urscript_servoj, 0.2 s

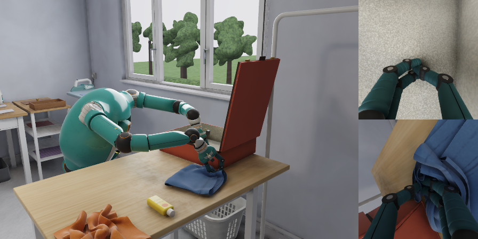R joints 89 54 -46 67 -107 58 -4, 757 -214 29, 53 30 -80, -67 -43 -60, 0, tips 0 -3 144, 12 13 147, -12 11 149. L joints 103 37 -64 81 -113 76 -54, 634 -5 19, 32 -18 -93, -49 -87 0, 0, tips 0 -3 139, 12 -2 144, -12 9 138. Torso joints 357. Base. Camera 951 -1545 624, -28 93 -25, 96 28 -1
servoj([1.5543, 0.9368, -0.8088, 1.1633, -1.8681, 1.0182, -0.0759]) # right
rq_move(255) # right
set_thumb([0.000, -0.003, 0.144]) # right
set_index([0.012, 0.013, 0.147]) # right
set_middle([-0.012, 0.011, 0.149]) # right
servoj([1.7977, 0.6500, -1.1134, 1.4114, -1.9793, 1.3343, -0.9482]) # left
rq_move(255) # left
set_thumb([0.000, -0.003, 0.139]) # left
set_index([0.012, -0.002, 0.144]) # left
set_middle([-0.012, 0.009, 0.138]) # left
set_torso([0.357])
set_base([0.000, 0.000, 0.0000])

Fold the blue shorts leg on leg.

servoj([1.5651, 0.9459, -0.8322, 1.2014, -1.9447, 1.0504, 0.0858]) # right
set_thumb([0.000, 0.021, 0.128]) # right
set_index([0.012, -0.006, 0.137]) # right
set_middle([-0.012, -0.018, 0.134]) # right
servoj([1.7749, 0.6367, -1.1335, 1.3830, -1.9937, 1.3165, -0.9558]) # left
rq_move(254) # left
set_thumb([0.000, -0.019, 0.130]) # left
set_index([0.012, 0.013, 0.136]) # left
set_middle([-0.012, 0.015, 0.137]) # left
set_torso([0.356])
